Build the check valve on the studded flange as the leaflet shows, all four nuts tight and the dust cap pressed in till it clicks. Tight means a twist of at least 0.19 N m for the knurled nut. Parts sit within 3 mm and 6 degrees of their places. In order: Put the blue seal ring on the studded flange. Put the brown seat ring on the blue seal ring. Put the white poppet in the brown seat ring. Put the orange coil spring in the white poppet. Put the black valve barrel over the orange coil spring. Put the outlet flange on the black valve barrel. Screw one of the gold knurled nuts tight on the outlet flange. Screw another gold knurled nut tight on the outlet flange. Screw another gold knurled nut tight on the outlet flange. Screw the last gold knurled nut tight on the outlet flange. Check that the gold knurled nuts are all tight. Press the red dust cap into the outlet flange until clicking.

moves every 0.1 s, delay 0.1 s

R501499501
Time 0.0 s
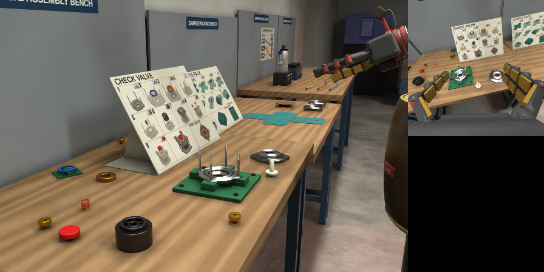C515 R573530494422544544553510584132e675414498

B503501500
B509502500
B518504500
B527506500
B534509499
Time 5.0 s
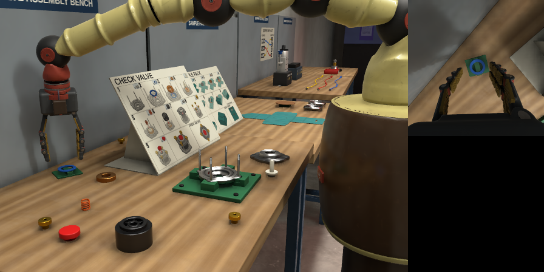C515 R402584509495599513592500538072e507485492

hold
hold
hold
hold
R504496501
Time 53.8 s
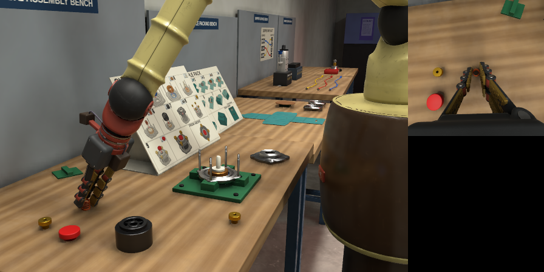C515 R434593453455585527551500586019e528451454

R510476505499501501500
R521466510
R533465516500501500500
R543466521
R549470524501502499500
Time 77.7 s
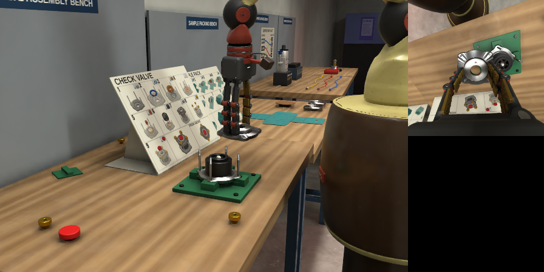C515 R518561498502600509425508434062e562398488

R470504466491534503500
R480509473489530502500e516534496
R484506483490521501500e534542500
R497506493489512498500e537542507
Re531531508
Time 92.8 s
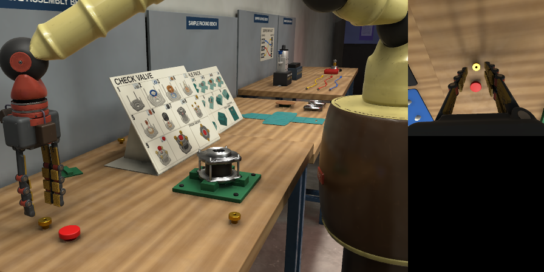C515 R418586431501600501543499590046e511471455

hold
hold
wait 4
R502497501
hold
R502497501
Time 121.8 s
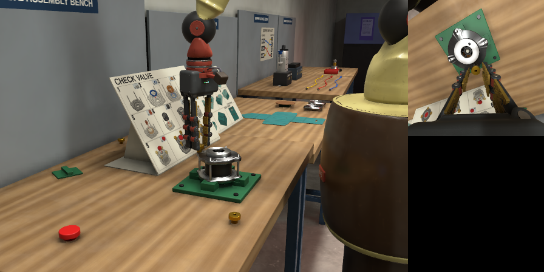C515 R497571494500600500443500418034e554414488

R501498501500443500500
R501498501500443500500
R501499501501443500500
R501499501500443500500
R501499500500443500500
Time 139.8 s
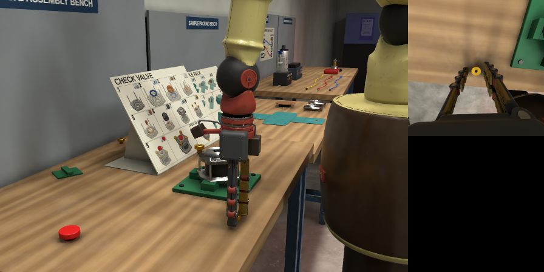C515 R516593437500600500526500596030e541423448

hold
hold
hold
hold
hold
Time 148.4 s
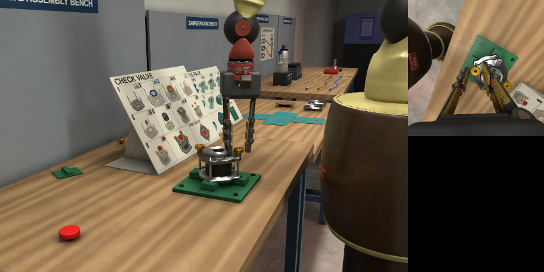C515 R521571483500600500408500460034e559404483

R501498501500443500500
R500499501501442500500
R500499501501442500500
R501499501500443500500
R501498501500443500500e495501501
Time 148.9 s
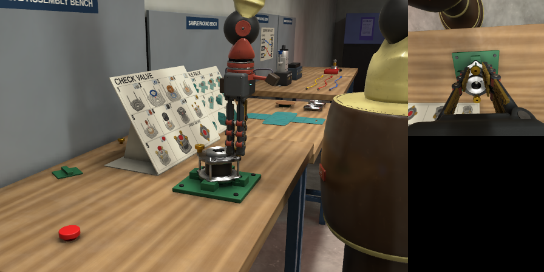C515 R521571483500600500489500401034e559404483

R501498501500443500500
R501499501500443500500
R502499501500443500500
R501498501500442500500
R501498501500442500500
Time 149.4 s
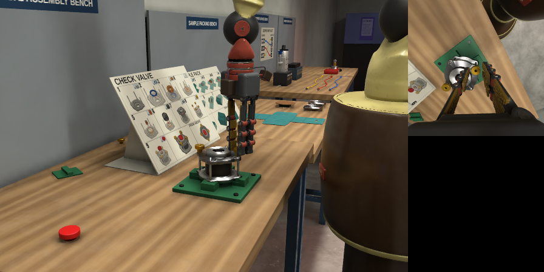C515 R521571483500600500580500440034e559404483

R501499501500443500500
R501499501500443500500
R501499500500443501500
R501498500500443501500
R502498501500443500500
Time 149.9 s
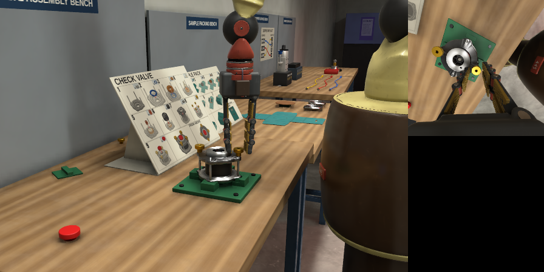C515 R521571483500600500596500529034e559404483

R501498501501442500500
R501499501500442500500
R501499501500447500500
R501499501500466500500
hold
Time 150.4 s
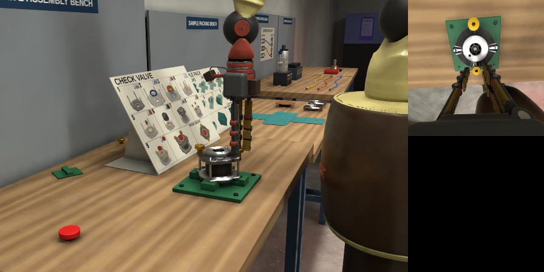C515 R521571483500600500526500597034e559404483

hold
hold
R501498501500500500466
hold
hold
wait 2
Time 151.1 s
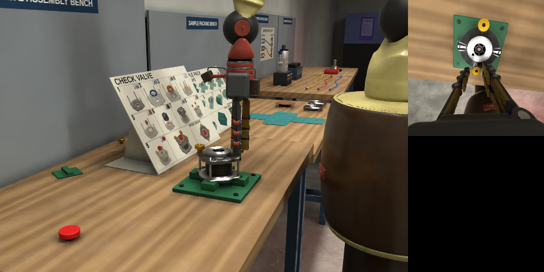C515 R521571483500600500524500597029e559404483

hold
hold
hold
R501499501500512500500
R501499501500535501500
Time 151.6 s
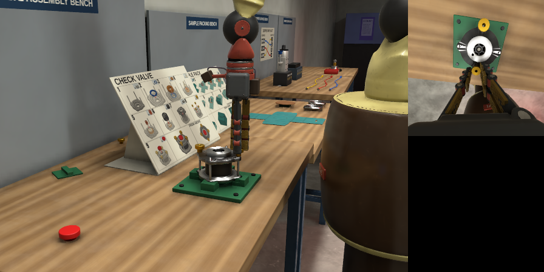C515 R521571483500600500525499597023e559404483

R501499501500551501500
R501499501499556500500
R501499501499557500500
R502499501500558500500
R502499500500558500500
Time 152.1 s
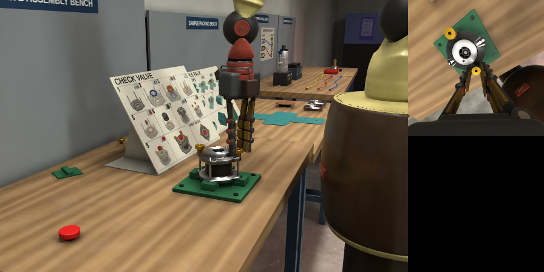C515 R521571484500600500596500528023e560404483

R502499500500557501500
R501499500499557501500
R501498500499557500500
R501498500499558500500
R501498500500558500500
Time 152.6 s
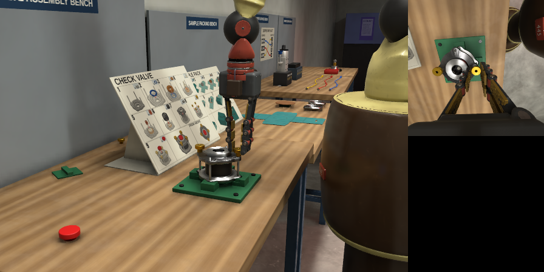C515 R521571484500600500580500439023e560404483

R501498500500557500500
R501498500499557500500
R501498500499558501500
R501498500500558501500
R501498500500557500500
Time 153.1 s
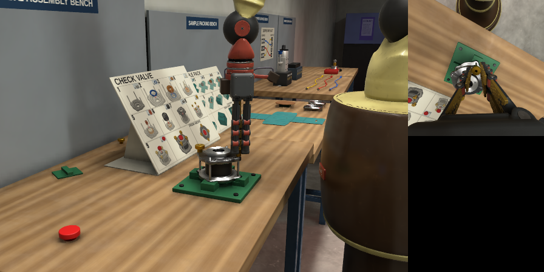C515 R521571483500600500487500401023e560405483

R500498501499557500500
R501498501499558501500
R500498501500558501500
R500498501500557500500
R500498501500557500500
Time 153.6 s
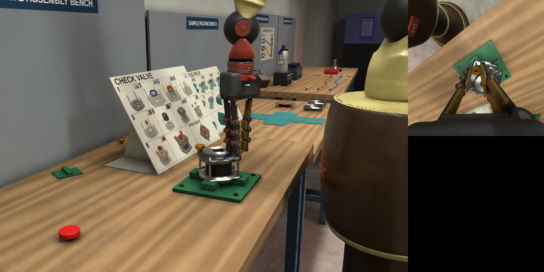C515 R521571483501600500405501470023e561405483

R500498501500557501500
R501498501500558501500
R501498501500558501500
R501498501500557501500
R501498501500557501500
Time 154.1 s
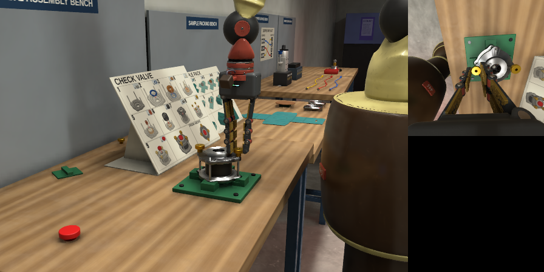C515 R521571483500600500426500567023e561405483

R501498502500557500500
R501498502500545500500
R501498501500523500500
R501498501
hold
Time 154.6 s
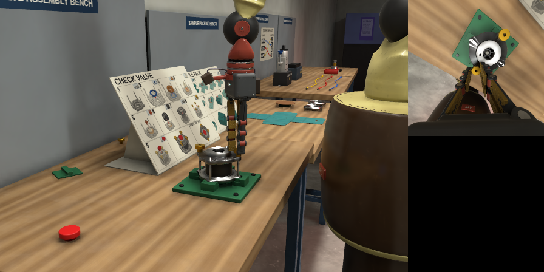C515 R521571483500600500479500598023e561405483

hold
R501498501500500500511
hold
hold
hold
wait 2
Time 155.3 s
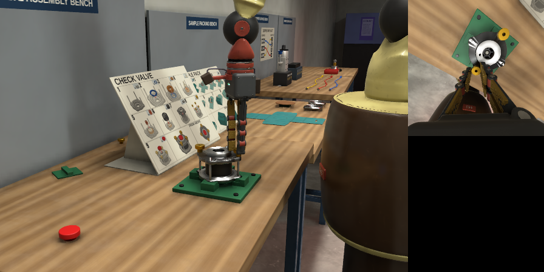C515 R521571483500600500479500598028e561405483

hold
hold
R501499501500488500500
R501498501500465500500
R501498501500449500500
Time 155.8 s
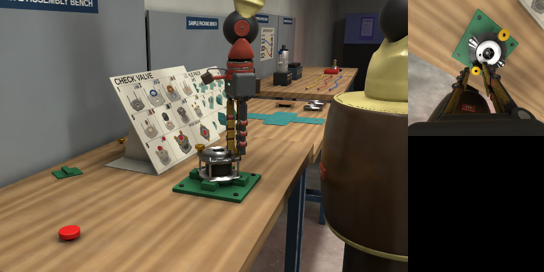C515 R521571483500600500467500594034e561405483

R501498501500444501500
R502499501500443500500
R502499501500442500500
R501499501500443500500
R500498501500443500500
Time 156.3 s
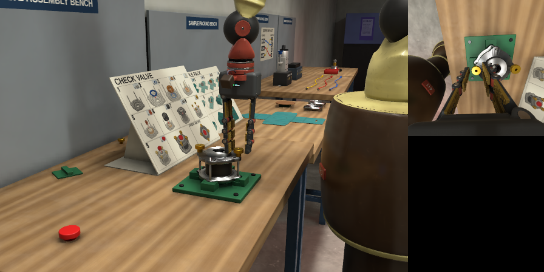C515 R521571483500600500401500510034e562405483

R500498501500443500500
R501498501500443500500
R501498501500443500500
R501498501500443500500
R501499501500443500500
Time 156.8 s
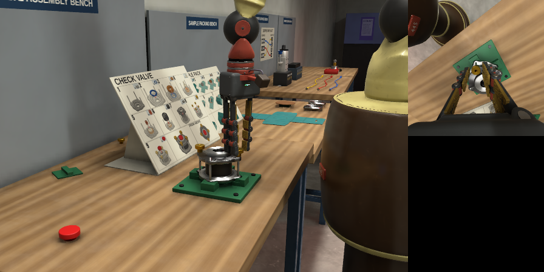C515 R521571483500600500440500420034e562405483

R501499501500442500500
R501499501500442500500
R501498501500443500500
R501498501500443500500
R501499501500443500500
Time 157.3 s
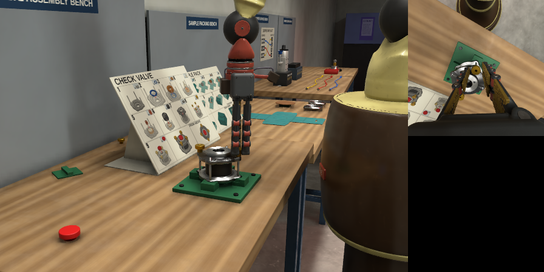C515 R521571483500600500540500408034e562405483

R502499501500443500500
R502499501500443500500
R501498500500443500500e495500500
R501499500500443500500
R501499501500443501500
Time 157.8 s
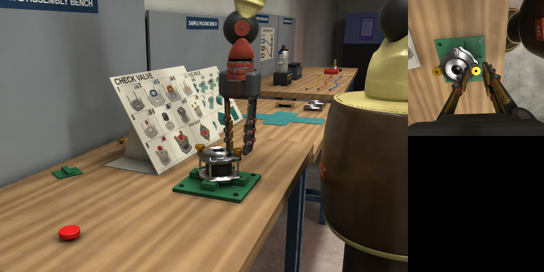C515 R521571483500600500599500487034e561405483

R502499501500443501500
R501498501500443500500
R501498501500442500500
R501499501500442500500
R501498501500443500500
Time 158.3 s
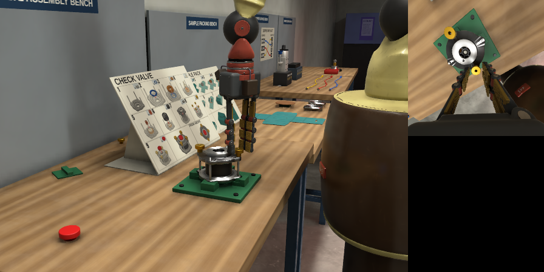C515 R521571483500600500561500579034e562405483

R501498501500456500466
R501498501500477501500
hold
hold
hold
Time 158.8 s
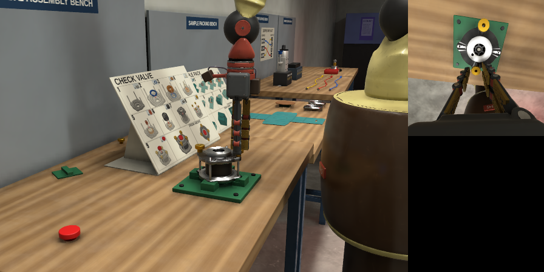C515 R521571483500600500524500597027e562405483

hold
hold
hold
R501499501500513500500
R501499501500535500500
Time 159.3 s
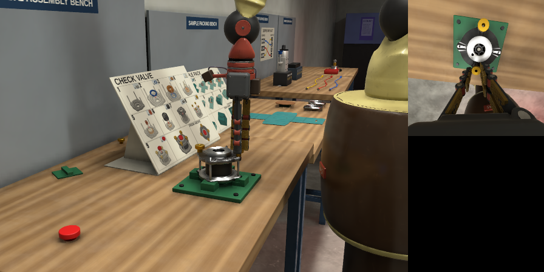C515 R521571483500600500526500597023e562405483

R501499501500551500500
R501499501500556500500
R501499500499557500500
R501499500499557500500
R501499500500557500500
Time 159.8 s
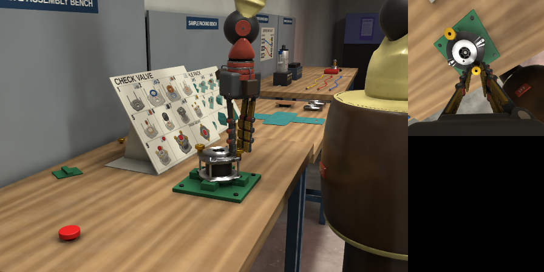C515 R521571484500600500593500537023e562405483

R501499500500558500500
R501499500499558500500
R501499500499557500500
R501499500499557500500
R501499500500558500500
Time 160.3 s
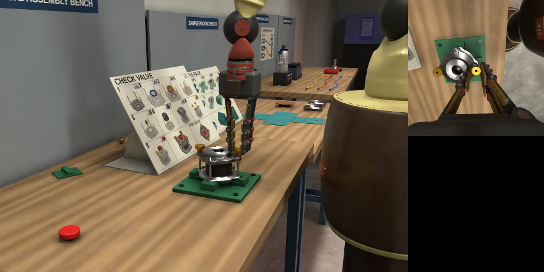C515 R521571484500600500579500439023e562405483

R501499500500558500500
R501499500500557501500
R501499500499557501500
R500499500499557501500
R500498500499557500500
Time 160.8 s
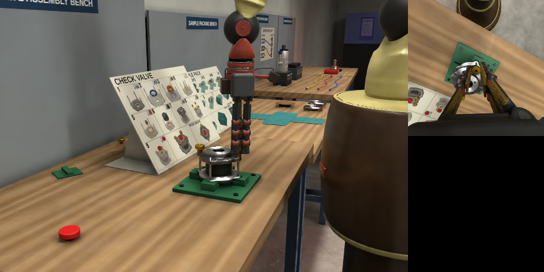C515 R521571484500600500487500401023e562405483

R500498500500558500500
R500498500500558500500
R500498500500557501500
R500498501500557501500
R500498501500557501500
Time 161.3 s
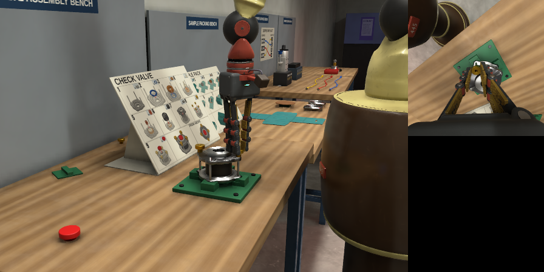C515 R521571483501600501404501471023e562406483

R500498501499558501500
R500498501500558501500
R500498501500557501500
R500498501500557501500
R500498501500558501500
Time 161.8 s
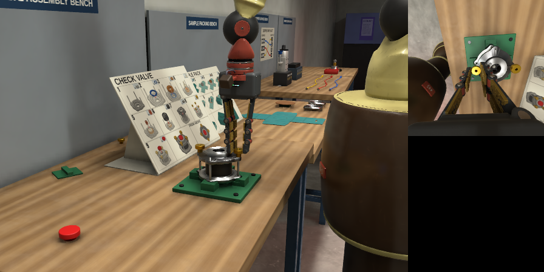C515 R521571483500600500426500568023e563406483

R501498501500558501500
R501498501500545500500
R501498501500523500500
hold
hold
